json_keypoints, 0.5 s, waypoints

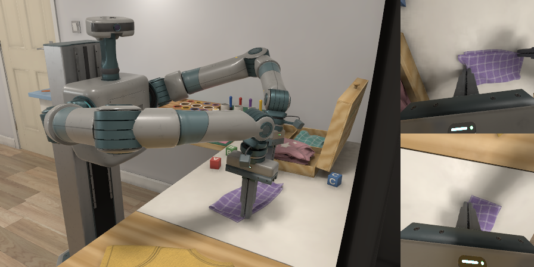R 647 -116 19, -7 0 -100, -100 0 7, 2. L 621 94 21, 1 -26 -97, 1 -97 26, 3. Base. Camera 980 -897 549, -49 80 -33, 85 52 -1
{"right": {"points": [655.7, -116.4, 138.3, 658.2, -116.2, 17.8, 636.3, -116.3, 19.4]}, "left": {"points": [620.0, 125.5, 137.3, 620.7, 83.2, 24.4, 620.6, 105.1, 18.5]}, "base": [0.0, 0.0, 0.000]}

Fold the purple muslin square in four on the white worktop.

{"right": {"points": [655.4, -116.1, 144.1, 659.0, -116.0, 23.6, 634.5, -116.0, 25.3]}, "left": {"points": [619.3, 138.9, 138.3, 620.3, 83.3, 29.0, 620.0, 131.7, 15.9]}}
